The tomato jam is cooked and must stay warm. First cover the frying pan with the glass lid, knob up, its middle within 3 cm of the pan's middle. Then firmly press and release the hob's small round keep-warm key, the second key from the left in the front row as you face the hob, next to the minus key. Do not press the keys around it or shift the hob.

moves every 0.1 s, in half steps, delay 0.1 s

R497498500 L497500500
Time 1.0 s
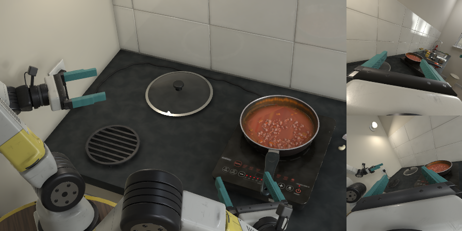C544 R521769472476507597596517523110e476702402 L427772569595507531531498405110e362698494

L511508514498498504500
L528522537494494509494
R499500498 L545534559491488514500
R499500498 L553542573488484517494
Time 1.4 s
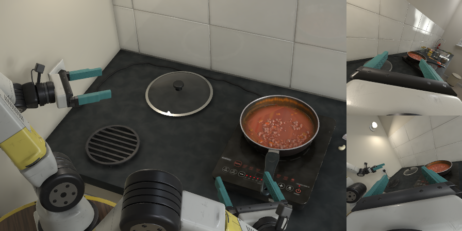C544 R521769472476507597596517523110e476702402 L431775575593513534534497406104e365697498

L555548576486482521500
L557548578485480524493
L554548577484478525500
L553548576485476527494
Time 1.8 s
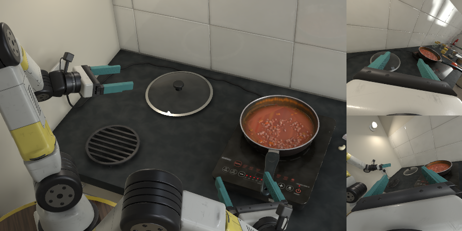C544 R521769472476507597596517523110e476702402 L444786592585531543547493412091e382693510

L551548574485476527500
L550548572484478525496
L551550574484478525500
L551552574485478527500
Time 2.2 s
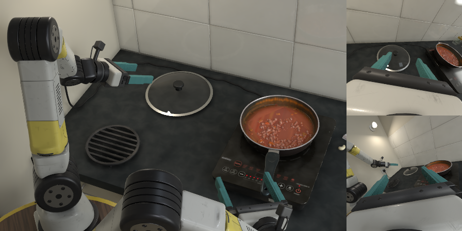C544 R521769472476507597596517523110e475702402 L456796608569552550562493422081e405693517

L549556571485478527500
L548560569485478524500
L544564564487482520500
L539568558489484518500e609564537
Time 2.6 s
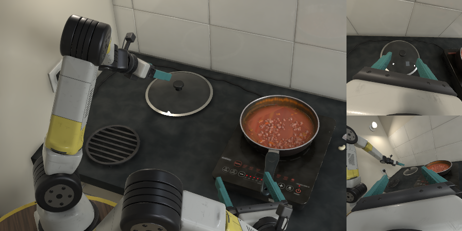C544 R521769472476507597596517523110e475702402 L467809623550569552574497433081e433700523

L531564547493488513500
L523552533
L512532519
L502512506
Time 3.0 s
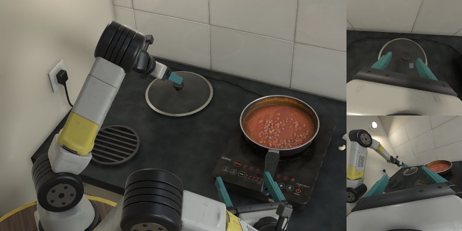C544 R521769472476507597596517523110e475702402 L474822633541575551578500438081e450712531

hold
hold
hold
hold
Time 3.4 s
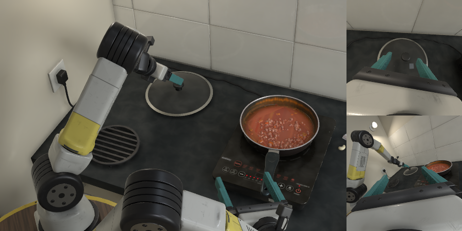C544 R521769472476507597596517523110e475702402 L474823633541575551578500438081e452714532

hold
L496496498
hold
hold
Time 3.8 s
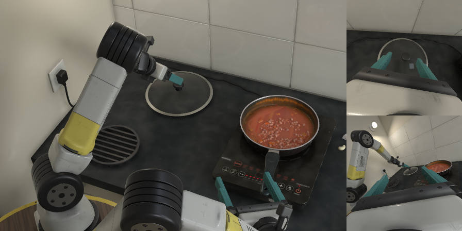C544 R521769472476507597596517523110e475702402 L474823633541575552578500438081e452714532

L500502500500500500496
L510518507
L519538515500500500486
L525550519
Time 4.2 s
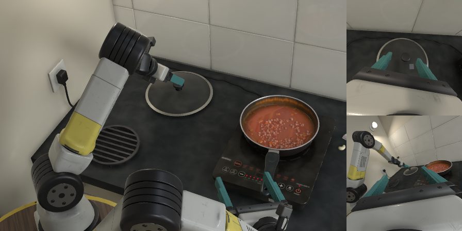C544 R521769472476507597596517523110e475702402 L475826634541575551578500438069e453715533

L526550521500500500493
L519540515
L513526510
L506512505
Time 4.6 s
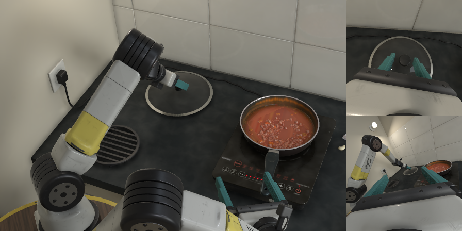C544 R521769472476507597596517523110e475702402 L480836638541576551578500438060e460724539

hold
hold
L499498498500500500460
L499498498500500500460
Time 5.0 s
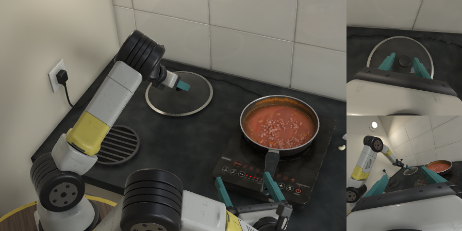C544 R521769472476507597596517523110e475702402 L481837639541575551578500438060e461726540

L499498498500500500460
hold
hold
hold
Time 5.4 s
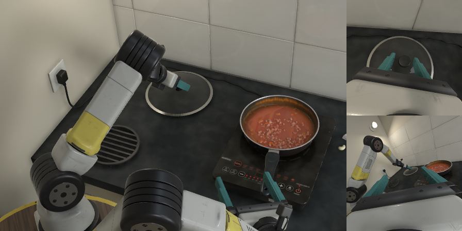C544 R521769472476507597596517523110e475702402 L481837639541575551578500438060e461726539

hold
L499498498502500499460
L499498498502500499490
L499498498500500500490
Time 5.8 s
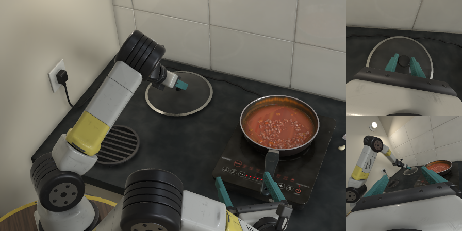C544 R521769472476507597596517523110e475702402 L481837639541575552578500438039e461726539

L499498498500500500490
hold
hold
hold
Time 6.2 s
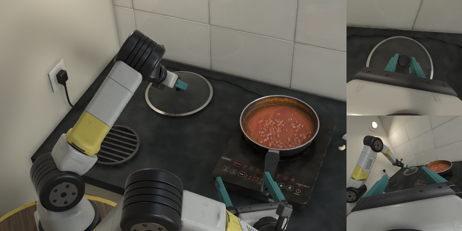C544 R521769472476507597596517523110e475702402 L481837639541575552578500438039e461726539

hold
L499470496e495486486
L506440491500502500500e483466475
L518418481500506500500
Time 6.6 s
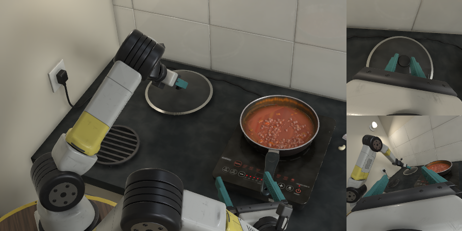C544 R522769472476507597596517523110e475702402 L482833638541575551578500438039e460725538

L529406473502510499500
L537404466502514499500
L539408462500516500500e473458455
L547418456500516500500
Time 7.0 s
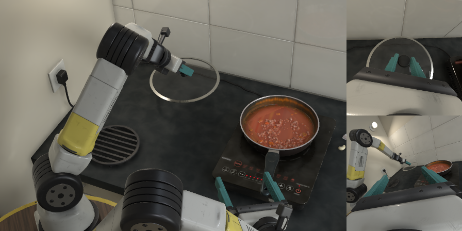C544 R521769472475507597596517523110e475702402 L489814632545575548572500431039e452713529

L558428448502516499500
L565444440502518499500
L571460435500520500500
L576476432499520498500
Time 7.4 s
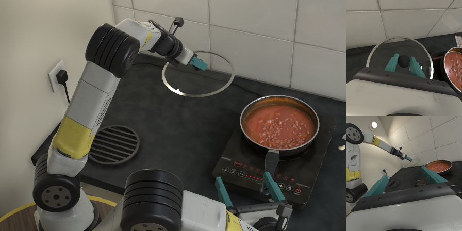C544 R521769472475507597596517523110e475702402 L502800620551575541563501422039e448706519

L577486429499518498500
L577492429502518499500e517502472
L577494429502520499500e522506473
L577496429500520500500
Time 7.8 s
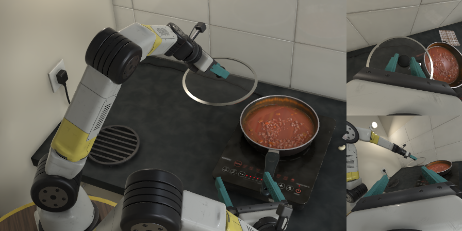C544 R521769472476507597596517523110e475702402 L519798605557575534551500414039e449704512

L577496429500520500500
L575496427499518498500
L574496429499516498500
L575498430502516499500
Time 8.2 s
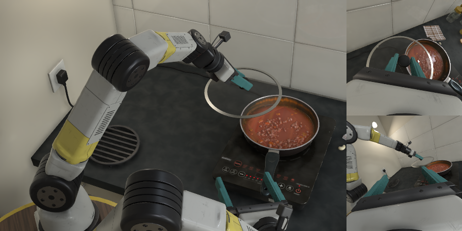C544 R521769472476507597596517523110e475702402 L537798590561575525538500408039e453705507

L575500430502516499500
L572502433499514498500e538522474
L565506437499510498500e539524472
L552506450e530520477
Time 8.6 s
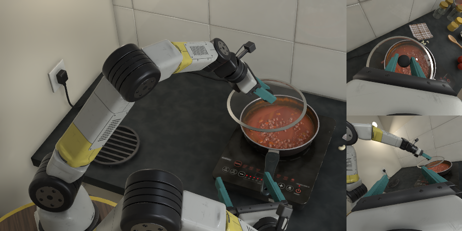C544 R522769472476507597596517523110e475702402 L554799575563575518528500404039e460709501

L536504465
L517500482500502500500
hold
hold
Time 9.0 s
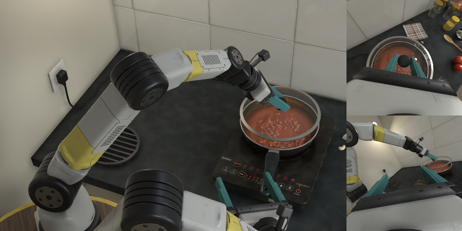C544 R522769471476507597596517523110e475702402 L561801568563575517526500403039e464711497

hold
L498514497
L498532497
L498534497
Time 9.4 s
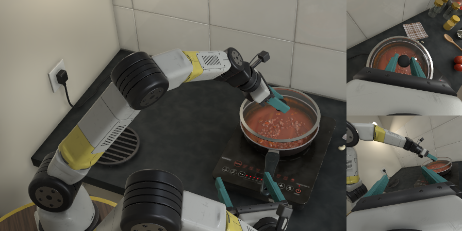C544 R521769471476507597596517523110e475702402 L561803568564575517526500403039e464712498

L497526500
L497520500
L496512501
hold
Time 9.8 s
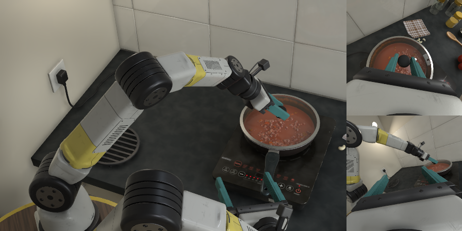C544 R522769472476507597596517523110e475702402 L561809568564575517526500403039e466713500

L496500501
hold
hold
L497502500500500500523
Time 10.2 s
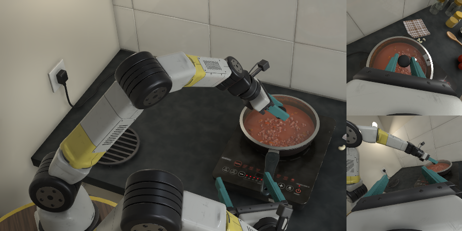C544 R522769471476507597596517523110e475702402 L561810568564575517526500403039e466713500

hold
hold
hold
hold
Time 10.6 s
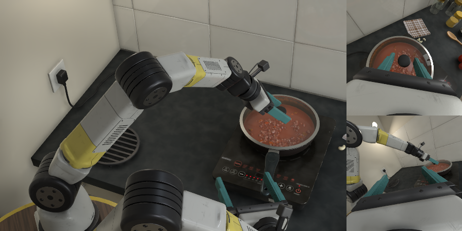C544 R522769472476507597596517523110e475702402 L561810568564575517526500403062e466714500

hold
hold
hold
L481476485500502500500
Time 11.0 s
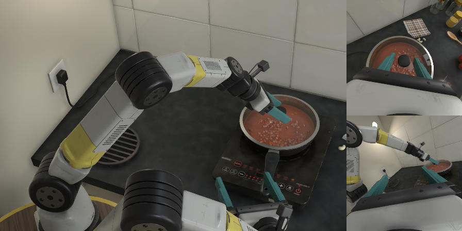C544 R522769472476507597596517523110e475702402 L561810568564575517526500403062e466714500

L463458465501506502460
L445470444500514503460
L432496431498522504460
L426512426499528506500e444466502
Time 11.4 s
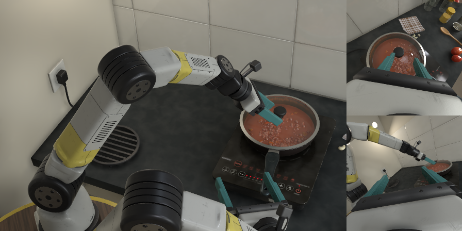C544 R521769471475507597596517523110e475702402 L552804559564576513519500402057e457707498

L423522423500530507460e450472503
L423528423499530506476e453476508
L425532424498528507500
L429538431499524506500
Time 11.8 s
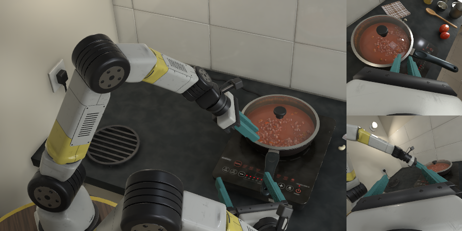C544 R521769471475507597596517523110e475702402 L536809542562578499497501400022e444699499

L437540437498518504500
L450540455
L467536470
L482520486
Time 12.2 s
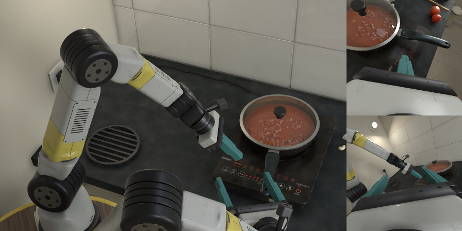C544 R521769472475507597596517523110e475702402 L524818530560580492487500401000e437697501

L492506496
hold
hold
L499518498
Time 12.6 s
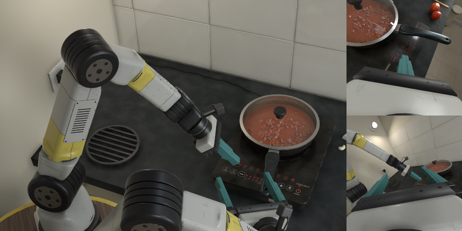C544 R521769472476507597596517523110e475702402 L523820529560580492487500401000e438697502

L497538500
L498540501
L497530500
L497524500
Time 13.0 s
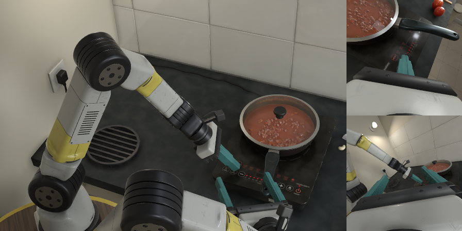C544 R522769472476507597596517523110e475702402 L523827529560580492487500401000e444699501

L497518500
L497510500
hold
L498508501501500502500
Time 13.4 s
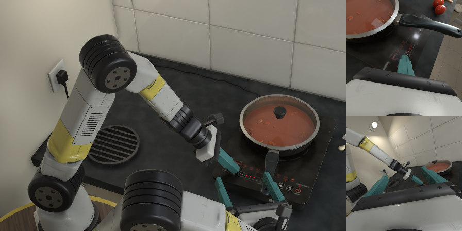C544 R521769471476507597596517523110e475702402 L523829529560579492487500401000e447701501

hold
L498504501
L498482501
L496456501500500500540
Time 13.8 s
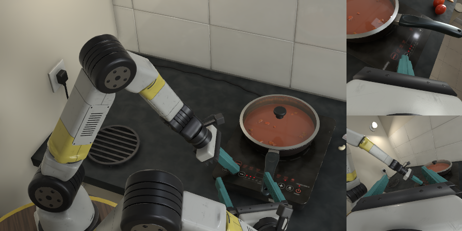C544 R522769471476507597596518523110e475702402 L523829529560580492487500401000e447701501

L483432501500500500540e427468503
L468420504500500500540e406466506
L461424505500500500540
L459434506500500500540
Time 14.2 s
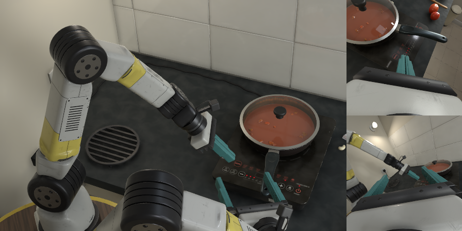C544 R521769471475507597596517523110e475702402 L519814530560580492487500401012e432695503

L465450504500500500540
L472466503500500500539
L484482502
hold
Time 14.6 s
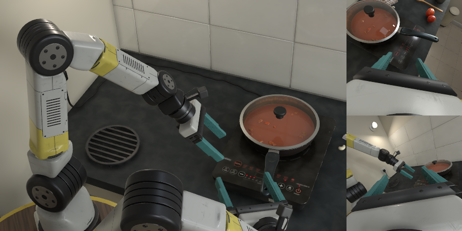C544 R521769472475507597596517523110e475702402 L512805531560580492487500401080e413691506

hold
L499498498
hold
hold
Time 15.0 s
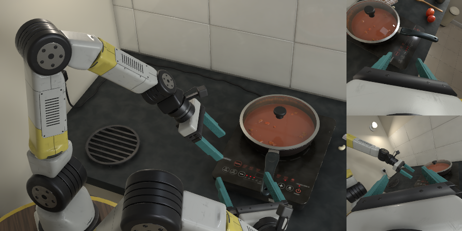C544 R522769472476507597596517523110e475702402 L512804530560580492487500401080e412691507

hold
hold
hold
hold
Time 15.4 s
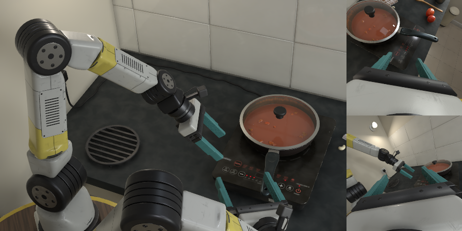C544 R521769472476507597596517523110e475702402 L512804531560580492487500401080e412691507

hold
hold
hold
hold
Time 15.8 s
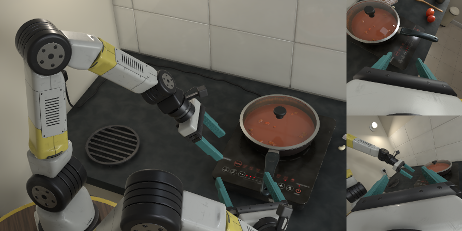C544 R521769472476507597596517523110e475702402 L512804531560580492487500401080e412691507

hold
hold
hold
hold
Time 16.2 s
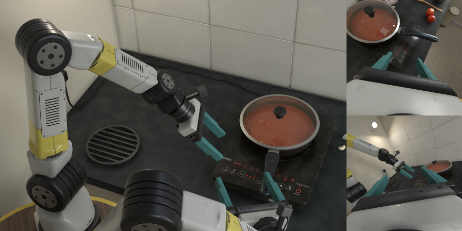C544 R521769472476507597596517523110e475702402 L512804530560580492487500401080e412691507

done
